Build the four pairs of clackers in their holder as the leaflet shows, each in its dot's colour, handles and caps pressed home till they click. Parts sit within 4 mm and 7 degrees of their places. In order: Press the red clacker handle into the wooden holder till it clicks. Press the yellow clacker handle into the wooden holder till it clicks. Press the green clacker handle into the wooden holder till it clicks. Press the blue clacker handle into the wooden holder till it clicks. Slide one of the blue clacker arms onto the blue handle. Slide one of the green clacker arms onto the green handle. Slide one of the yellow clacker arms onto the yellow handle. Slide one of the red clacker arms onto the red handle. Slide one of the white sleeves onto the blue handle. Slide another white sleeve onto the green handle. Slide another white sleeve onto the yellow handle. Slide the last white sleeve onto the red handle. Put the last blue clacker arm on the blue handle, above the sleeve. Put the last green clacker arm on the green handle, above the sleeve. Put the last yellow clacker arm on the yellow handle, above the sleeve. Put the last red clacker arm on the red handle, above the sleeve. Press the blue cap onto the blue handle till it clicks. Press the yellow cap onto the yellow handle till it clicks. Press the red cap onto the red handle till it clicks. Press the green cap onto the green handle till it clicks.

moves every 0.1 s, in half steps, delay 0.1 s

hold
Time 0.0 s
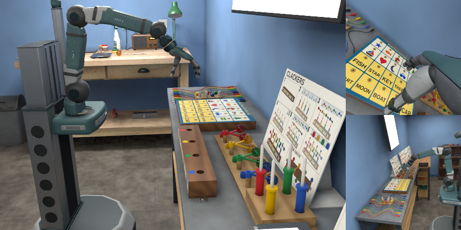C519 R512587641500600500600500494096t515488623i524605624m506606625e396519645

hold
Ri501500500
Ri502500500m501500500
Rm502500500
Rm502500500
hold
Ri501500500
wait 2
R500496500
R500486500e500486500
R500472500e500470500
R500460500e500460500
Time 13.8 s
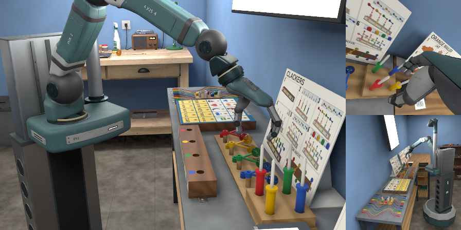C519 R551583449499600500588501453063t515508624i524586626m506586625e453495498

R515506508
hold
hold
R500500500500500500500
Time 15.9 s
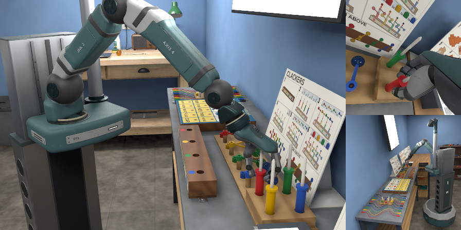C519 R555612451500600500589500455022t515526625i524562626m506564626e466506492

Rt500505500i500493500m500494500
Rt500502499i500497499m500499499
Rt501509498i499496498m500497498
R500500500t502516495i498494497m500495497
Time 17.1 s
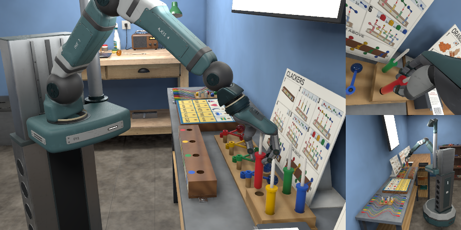C519 R555600453500600500590500455013t515530624i524558626m506559625e460500496

R465462591498486501500
R462466597500484500500
R462470604500482500500
R461474606500482500500
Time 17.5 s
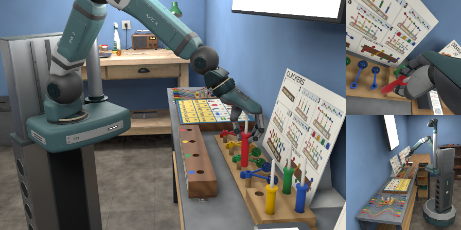C519 R548592471501600499593499464013t515530624i524558626m506559625e450492505

R461476608501480502500
R461480608501478502500
R462486610501478502500
R462490612501476502500
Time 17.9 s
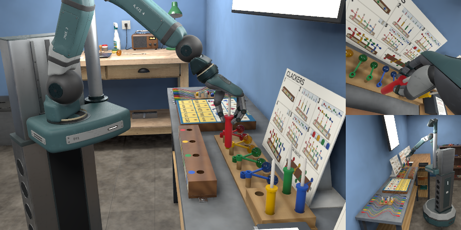C519 R539587492501600498598499478013t515530624i524558626m506559625e438486513

R462492612501476502500
R462496612501474502500
R461502614501474502500
R461506614502474501500
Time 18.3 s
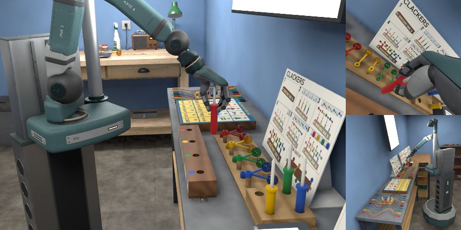C519 R531585514501600498600499496013t515530624i524558626m506559625e429483518

R463512614502474501500
R462518612502472501500
R460524612502472501500
R462528610502474501500
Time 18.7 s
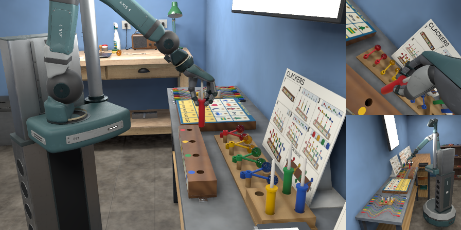C519 R523588537500600498599500516013t515530624i524558626m506559625e424483521

R464534603504476501500t500517495i498490496m500492497
R469534591504480501500
R475528569502486501500
R485518544502490501500
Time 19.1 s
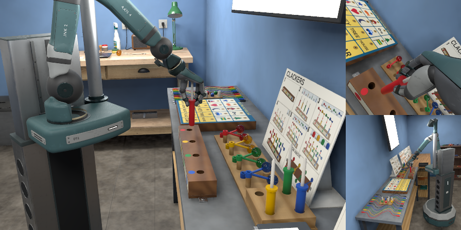C519 R515594556500600499595500532013t514530624i524557626m506560625e426483524

R492510523
R495504512
hold
hold
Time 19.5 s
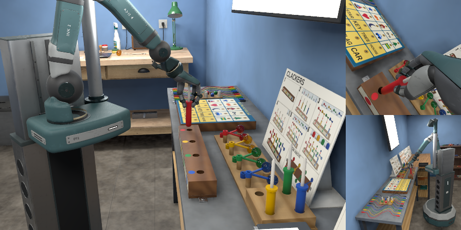C519 R513597562500600500593500536013t514530624i524557625m506560625e428484525

R501506502501498498500
R501512504501496496500
R501516504501496496500t503517495
R501516502501496496500
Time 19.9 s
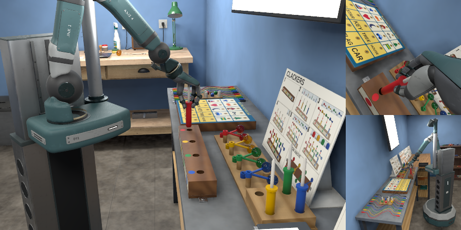C519 R513598563502600500593499537013t514530624i524557625m506560625e429484526

R501518502
R501520502499498498500
R500530500
R500540500
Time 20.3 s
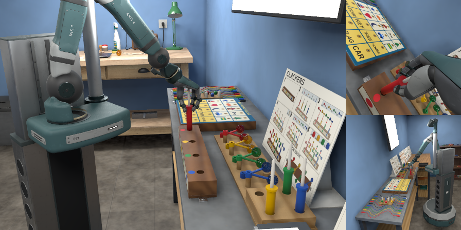C519 R514602563504600500592497539013t514530624i525557625m506560625e432485527

R500544500
R500542500
R500532500
R500522500
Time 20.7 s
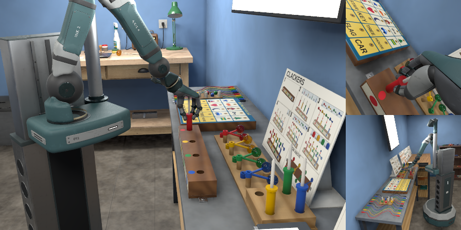C519 R514611563504600499592497539013t514530624i524557625m506560625e440487530

R498516501
R498520501
R500520500
hold
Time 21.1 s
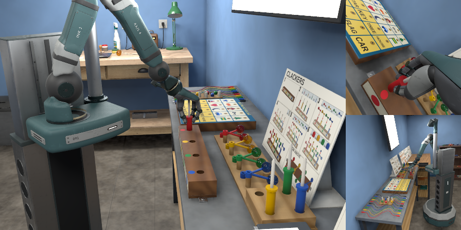C519 R514613563504600500592496539013t514530624i524557625m506559625e442488531

hold
R498504501t501509498i499496499m500496499
R498490501t500501500i500501500m500500501
R500474500t500498500i500502500m500502500
R501460496500502500500t500496500i500504500m500504499
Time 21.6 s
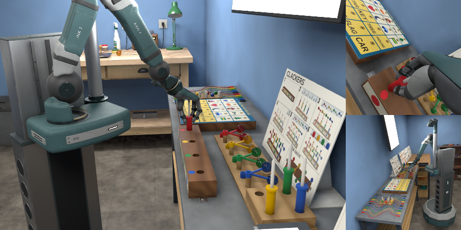C519 R514612563504600500592497539015t514529624i524557625m506560626e441488530

R506458478500506500500t501491500i500513500m500511499
R515464455500512500500t501479499i500523499m500517498
R526474427499518498500i499524499m500523499
R532480406498522499500t500488500i499517500m500516500
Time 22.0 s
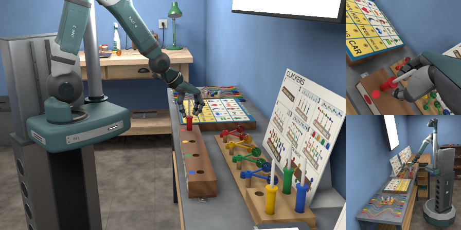C519 R515605559504600500594497535037t515519625i525570626m506571625e435485527

R535480393498526501500t500497500i499506500m500507500
R535482387498528501500t500501500
R537484386498528501500
R539486384498526501500
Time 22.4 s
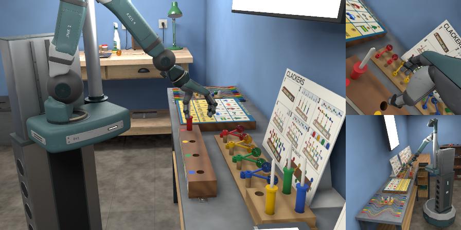C519 R522601538504600498598497517065t515507624i524586625m506586625e433485522

R539486384498526501500
R537486384498524501500
R537484384498524499500
R536484382498524501500
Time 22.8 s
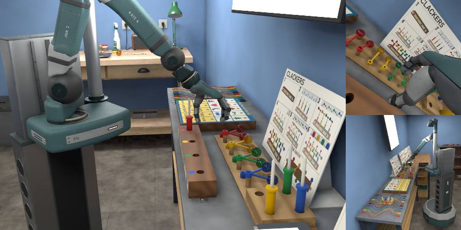C519 R530597516503600497600497498064t515507624i524586625m506586625e436485518

R534484383498524501500
R534484383498522501500
R535484385498522501500
R535484385500522500500
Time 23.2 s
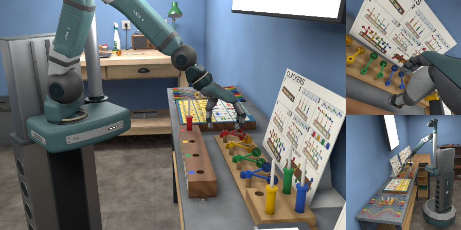C519 R538594493501600496598498481064t515507624i524586625m506586625e441487512

R533486385500520500500
R532486383500520500500
R532486383500520500500
R533486385502520499500
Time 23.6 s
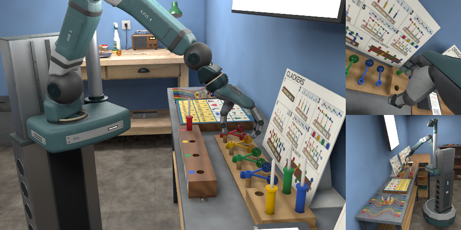C519 R546591470500600497594499466064t515507624i524586625m506586625e448491505

R533486385502520499500
R531486386502518499500
R527488393501516498500
R524492406501516498500
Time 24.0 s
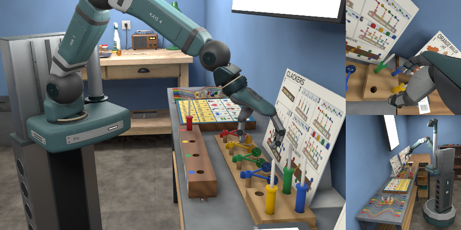C519 R553588446499600499588500453064t515507624i524586625m506586625e456498495

R516494431501512498500
R510496454
R504496478500502500500
R500500492
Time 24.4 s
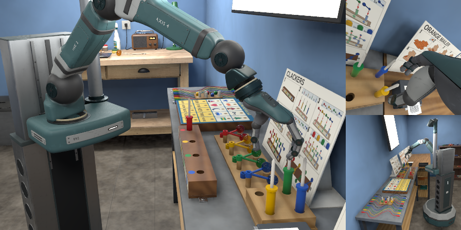C519 R557586431500600500584500446064t515507624i524586625m506586625e461504489

hold
hold
R498510499499500498500t500506500i500495500m500495500
R498522499
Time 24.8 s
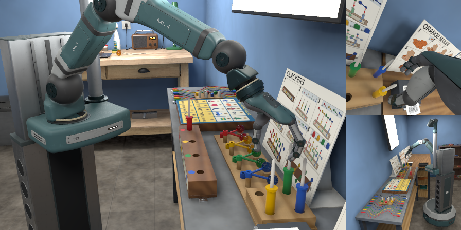C519 R557586430500600500584500445064t515507624i524586625m506586625e461504488

R498540499i500495500
R497554497t500505500i500495500m500495500
R498568499500500500500t500504500i500495500
R499572498t500504500i500495500m500496500
